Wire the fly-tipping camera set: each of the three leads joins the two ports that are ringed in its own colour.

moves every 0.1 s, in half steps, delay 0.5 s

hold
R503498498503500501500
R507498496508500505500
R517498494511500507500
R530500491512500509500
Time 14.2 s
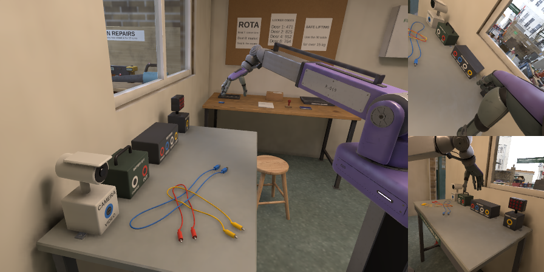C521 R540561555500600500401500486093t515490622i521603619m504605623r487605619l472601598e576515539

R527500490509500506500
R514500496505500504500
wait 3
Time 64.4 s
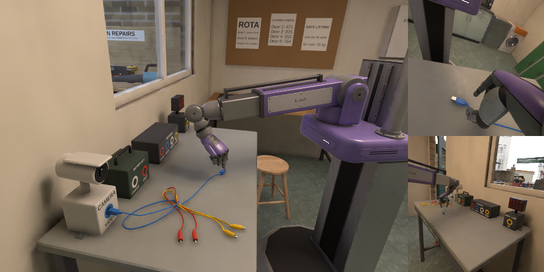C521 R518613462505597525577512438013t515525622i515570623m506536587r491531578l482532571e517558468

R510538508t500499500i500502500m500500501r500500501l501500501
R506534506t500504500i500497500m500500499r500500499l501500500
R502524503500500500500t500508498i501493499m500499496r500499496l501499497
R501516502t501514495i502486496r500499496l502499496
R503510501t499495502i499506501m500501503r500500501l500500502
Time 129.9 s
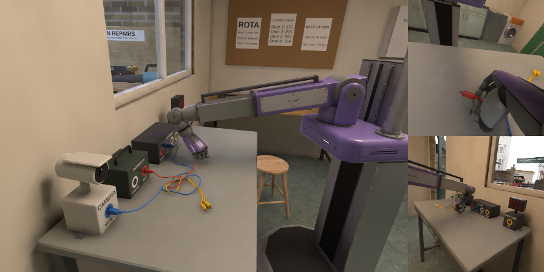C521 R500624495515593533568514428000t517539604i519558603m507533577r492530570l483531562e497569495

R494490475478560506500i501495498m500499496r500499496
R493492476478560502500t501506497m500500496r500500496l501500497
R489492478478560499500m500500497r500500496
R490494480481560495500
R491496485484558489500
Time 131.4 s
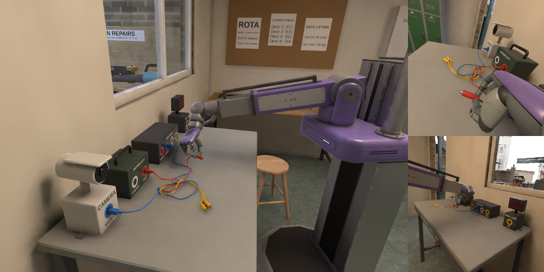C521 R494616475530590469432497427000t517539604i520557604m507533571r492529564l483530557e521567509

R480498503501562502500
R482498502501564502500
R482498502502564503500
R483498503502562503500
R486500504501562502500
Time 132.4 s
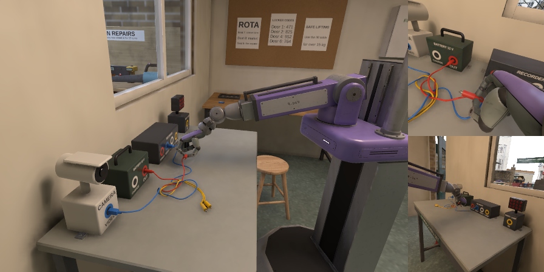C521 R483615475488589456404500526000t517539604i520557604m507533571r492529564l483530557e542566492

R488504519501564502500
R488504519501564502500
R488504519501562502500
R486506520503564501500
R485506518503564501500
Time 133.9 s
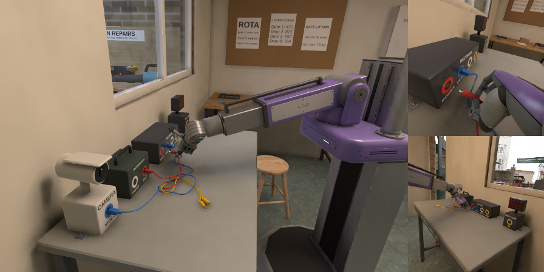C521 R472619487454588510520500598000t517539604i520557604m507533571r492529564l483530557e518570460

hold
R501500502
hold
R502500503m500500501r499500500l501500502
hold
R501500502
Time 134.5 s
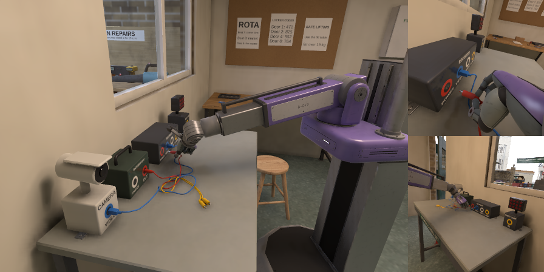C521 R472619488454588511523499597000t518539604i519558604m507533576r492530569l483531561e517570460

hold
R498500501
R489498502498500497500
R477498505498500492500
R472498508498502492500
R475500508499502494500
R480500505
R488500503
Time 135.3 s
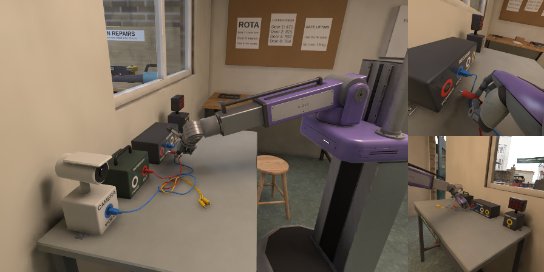C521 R472619488454588511523499597000t518539604i519558604m507533577r492530570l483531562e516571460

R492498502
R492498502
R492498502
R492500502500502500500
R491500501500504500500t500504498i500497498
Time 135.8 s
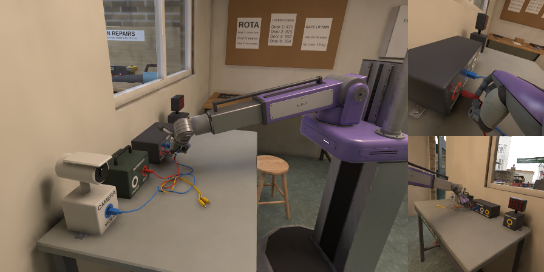C521 R465619489459591510524500597000t518539604i519558604m507533577r492530570l483531562e508570461

R489500502500504500500t501504498m500500499r500500498l501500500
R489498502499504498500t501505498i501496498m500500498r500500496l501500499
R487498501499504498500t502505498i501495498m500499496l501500497
R485500502500504500500m500499496r500499496
R483500503i501494497m500499496r500500496l501500497
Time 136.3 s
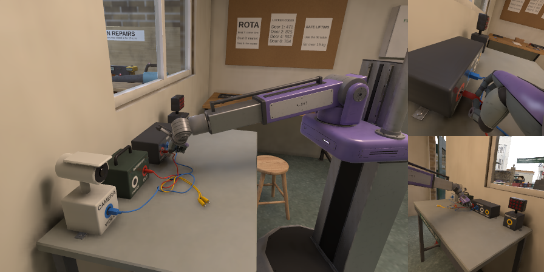C521 R464619490459591511525500597000t517539604i519558604m507533577r492530570l483531562e506570461

R485500502500502500500t502506497m500500497r500500496
hold
Rm500500498
hold
hold
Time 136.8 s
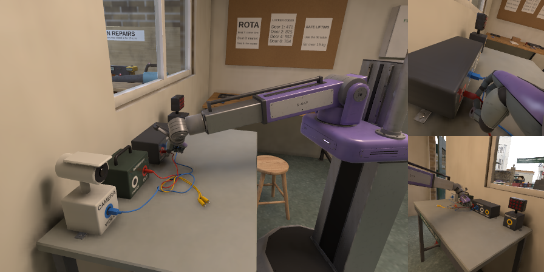C521 R462619490460591512529500596000t516539604i519558604m507533573r492529567l483531559e502569461

R497500502
R501500502
R503500501499496498500
R504500500500494500500
hold
Rt502504498i501495498l501500500
Rt501503499i501497499m500500501l501500501
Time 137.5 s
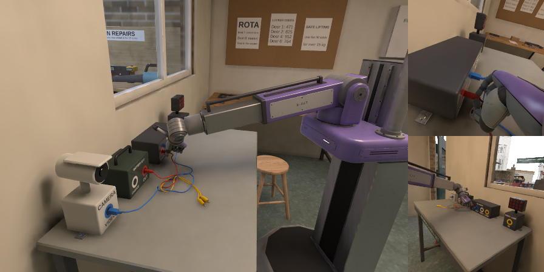C521 R462619490460591513530500595000t516540603i519558604m507532570r492529564l483530557e502570461

R501498502t501502499m500500504r500500501l501501503
Ri500497499m499501506r499500502l501501504
Rr499500503l501501505
Rm500501504
Rt501502499i501498499r500500502l500500502
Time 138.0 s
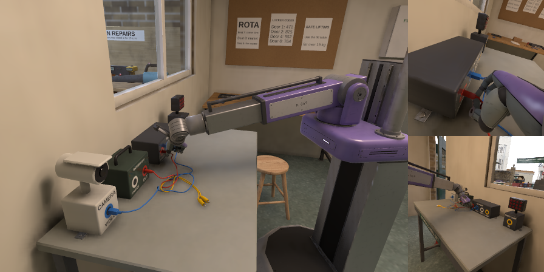C521 R462619490460591512527500596000t517539604i519558603m507532570r492529564l483530557e503570461

Rt501498500i500502500m500501503r500501503l500500502
Rt500494501i499506501m500501503r500502505l500500506
Rt500492501i499507501m499501507r499502505l500500506
Rt500493501m500501507r500501503l500501505
Rt500496500m499502507r500500503l500501504
Rt500499499m500501503r500500502
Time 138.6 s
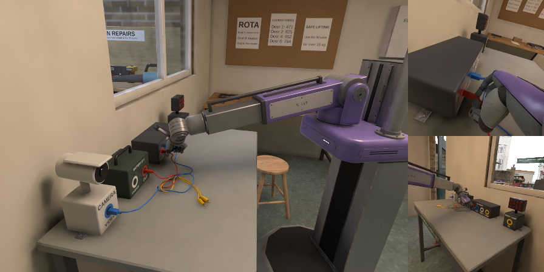C521 R462619490460591512527500596000t517539604i519558604m507533577r492529569l482531561e503570461

Rm500501502
Rm500501501r500500501l500501502
Rr500500501
hold
hold
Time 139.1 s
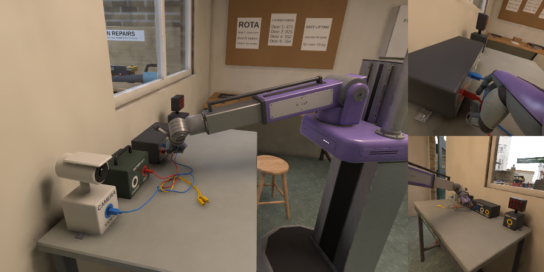C521 R462619490460591512527500596005t517530605i518565605m506535586r492531576l482531568e503570461

R510488496
R523476491
R539464476
R549460461500496500500
R550466451500474500500
R544474450500450500500
R536484452498434501500
R530490453498430501500
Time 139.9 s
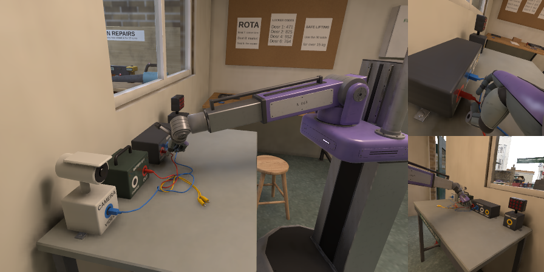C521 R465616488460591512527500596005t517531604i518565605m506536587r492532578l481532570e505568460

R527494456498430501500
R525498457499432503500
R524500459499430503500
R523500460498430501500
R520502460498430501500
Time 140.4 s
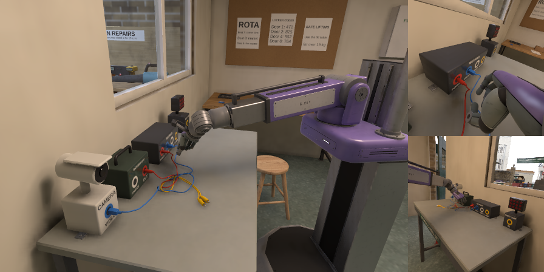C521 R475610475458591496492500600005t517531604i518565605m506536587r492532578l481532570e524561456

R518504461497430502500
R518506461497430502500
R516504462496430500500
R516506462497430499500
R515506463498432501500
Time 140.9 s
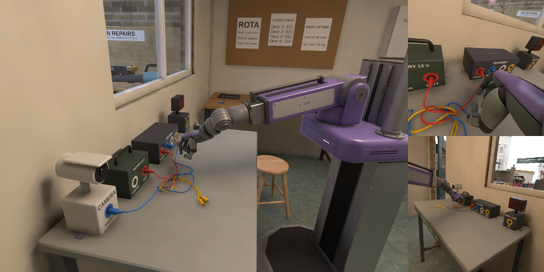C521 R481609463467591473436500577005t517531604i518565605m506536587r492532578l481532570e542560463

R515506460497430502500
R514508458496430500500
R515510456496430500500
R516512457497430499500
R517514455497430499500
